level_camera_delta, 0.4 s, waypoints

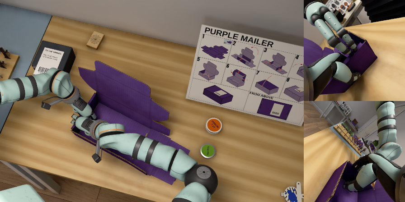R -240 1265 445, -15 97 21, -81 -24 53, 51, tips 12 8 104, 17 73 105, 3 71 105. L -249 1322 507, -7 100 5, -86 -8 50, 4, tips 13 -33 103, 17 -50 104, 4 -50 103. Base. Camera 1346, -1 92 39, 100 1 0

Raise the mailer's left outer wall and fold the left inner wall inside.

R503520498496499495485t501500500i501471495m501504501 L499508501500500500496t501482492i500509497m500504498
